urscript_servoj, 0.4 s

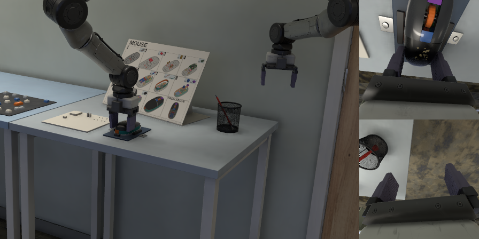R joints -57 7 2 133 5 -76 29, 54 -265 197, 0 0 -100, -43 -90 0, 94. L joints -6 46 -64 97 16 -53 16, 144 273 37, 0 -1 -100, -73 -68 0, 55. Torso joints 701. Base. Camera -1479 734 542, 89 -37 -27, -36 -93 6
servoj([-0.9887, 0.1171, 0.0323, 2.3176, 0.0898, -1.3305, 0.5075]) # right
rq_move(0) # right
servoj([-0.1053, 0.8047, -1.1222, 1.6963, 0.2737, -0.9202, 0.2728]) # left
rq_move(107) # left
set_torso([0.701])
set_base([0.000, 0.000, 0.0000])

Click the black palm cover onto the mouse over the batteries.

servoj([-0.9894, 0.1192, 0.0353, 2.3202, 0.0926, -1.3324, 0.5072]) # right
servoj([-0.0993, 0.7832, -1.1259, 1.6561, 0.2749, -0.9067, 0.2634]) # left
rq_move(132) # left
